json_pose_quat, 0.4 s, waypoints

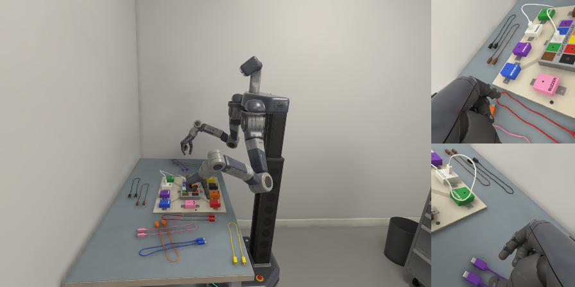R 413 -326 929, -10 22 -97, 90 43 0, 15, tips 15 26 125, 15 68 125, 6 43 74, -10 40 66, -21 39 59. L 356 373 964, -8 -11 -99, -82 57 0, 71, tips 15 12 123, 15 -104 124, 6 -44 74, -10 -40 66, -22 -39 60. Base. Camera 397 1345 1485, -11 -96 -27, -99 10 5
{"right": {"position": [0.413, -0.326, 0.929], "rotation": [0.102, -0.531, -0.838, -0.067], "gripper": 0.015, "thumb": [0.015, 0.026, 0.125], "index": [0.015, 0.068, 0.125], "middle": [0.006, 0.043, 0.074], "ring": [-0.010, 0.040, 0.066], "little": [-0.021, 0.039, 0.059]}, "left": {"position": [0.356, 0.373, 0.964], "rotation": [0.062, 0.460, -0.885, 0.032], "gripper": 0.071, "thumb": [0.015, 0.012, 0.123], "index": [0.015, -0.104, 0.124], "middle": [0.006, -0.044, 0.074], "ring": [-0.010, -0.040, 0.066], "little": [-0.022, -0.039, 0.060]}, "base": [0.000, 0.000, 0.000]}

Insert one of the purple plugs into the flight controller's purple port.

{"right": {"position": [0.414, -0.345, 0.871], "rotation": [0.114, -0.555, -0.821, -0.077], "index": [0.016, 0.067, 0.125]}, "left": {"position": [0.357, 0.373, 0.964], "index": [0.016, -0.106, 0.124], "little": [-0.021, -0.039, 0.060]}, "base": [0.000, 0.001, 0.000]}
